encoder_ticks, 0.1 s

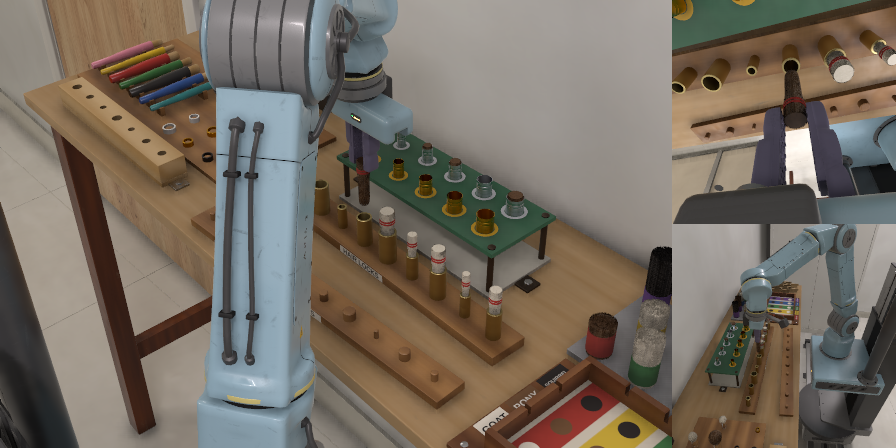R joints -34 15 5 101 -23 75 19, 414 279 145, 0 0 -100, 0 -100 0, 16. Torso joints 404. Base. Camera -193 -477 765, 48 64 -60, 78 -63 -5
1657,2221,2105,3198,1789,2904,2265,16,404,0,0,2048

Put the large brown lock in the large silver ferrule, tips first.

1689,2227,2094,3140,1769,2970,2196,11,403,0,0,2048
